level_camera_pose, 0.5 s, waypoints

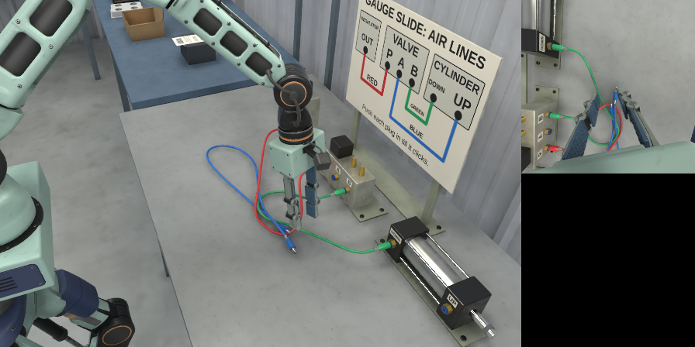R 86 650 652, 12 99 -12, -71 0 -70, 40. Base. Camera 760, 0 64 77, 100 0 0
R522662413512599488429500430040 B500500500

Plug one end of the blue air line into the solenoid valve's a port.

R516671415507599487410500456040
